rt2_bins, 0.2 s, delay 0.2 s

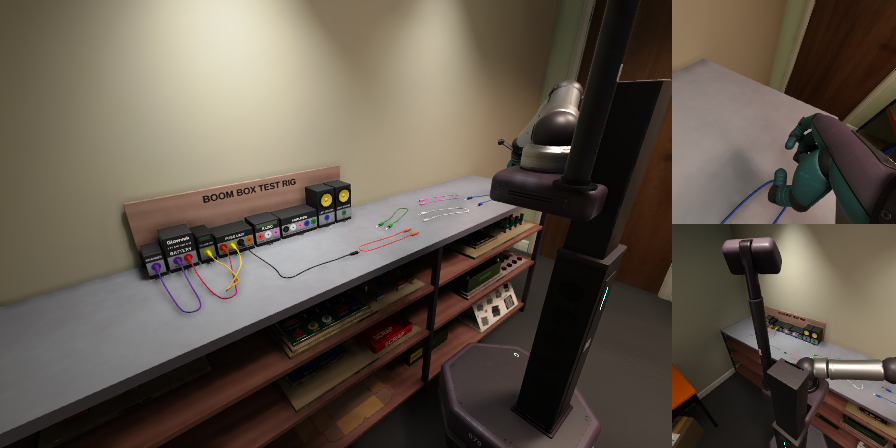R 456 -631 97, 34 1 -94, 2 -100 0, 17, tips 17 25 106, 17 69 108, 6 43 74, -10 40 66, -21 39 59. Base. Camera -305 1045 515, 75 -54 -38, -59 -80 -3

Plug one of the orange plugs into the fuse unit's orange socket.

0 128 129 129 128 128 128 210 128 128 128 128 128 128 128 128 128 128 128 128 128 128 128 128 154 128
